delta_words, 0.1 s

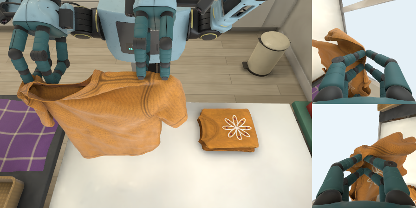R -208 269 228, -4 58 -81, 3 81 58, 0, tips 19 -10 129, 19 6 127, -19 5 128, -19 -5 128. L -6 238 215, -4 57 -82, -4 -82 -57, 0, tips 19 10 129, 19 -5 127, -19 -7 128, -19 8 129. Base. Camera 749, -1 84 54, 100 1 0

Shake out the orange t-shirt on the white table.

R left 20 down 4 away 19 tipaway 3 cw 6 tipright 1t500519490i500476486m500476485r500524485 L left 26 down 4 near 10 cw 7t500483491i500524484m500526483r500473483 B500500500
